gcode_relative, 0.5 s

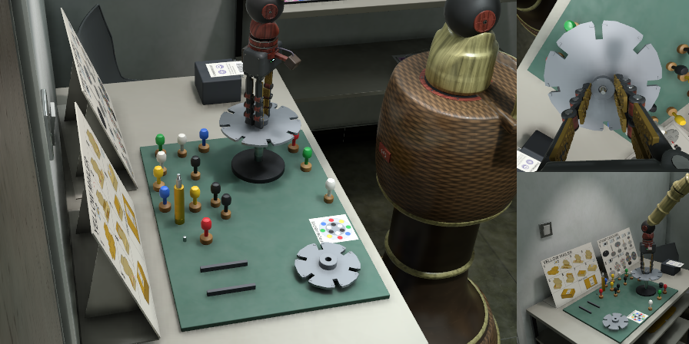R 535 -25 167, -1 0 -100, 77 64 -1, 36. Base. Camera 1055 1434 1146, -27 -76 -60, -95 31 4

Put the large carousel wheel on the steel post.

G91 G1 X0.1 Y0.1 Z-1.3 A0.0 B0.0 C0.0 S28.4
